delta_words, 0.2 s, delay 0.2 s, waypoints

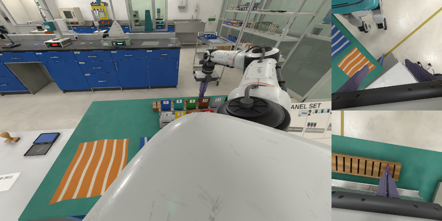R 245 457 668, 0 100 0, 100 0 8, 3. L -377 213 -79, 0 100 0, -47 0 -88, 128. Base. Head -62 42. Camera 551, 0 67 74, 100 0 0

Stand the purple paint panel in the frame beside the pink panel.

R up 62 near 1 close 3 L near 1 B500500500 E504500
